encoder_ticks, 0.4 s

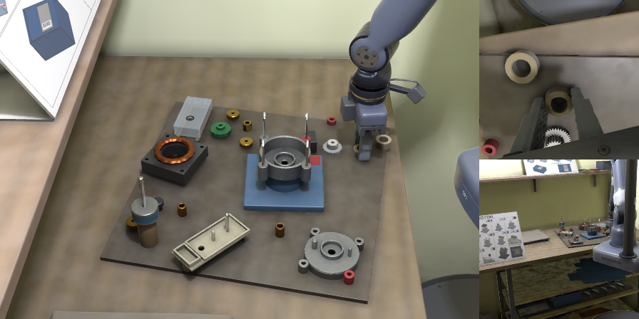R joints 46 35 118 0 26 -32, 277 -221 27, 0 0 -100, 24 97 0, 29. Torso joints 476. Camera 823 742 942, -23 -72 -65, -95 32 -2
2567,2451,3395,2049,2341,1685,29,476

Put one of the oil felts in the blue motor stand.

2562,2422,3392,2049,2371,1689,0,476
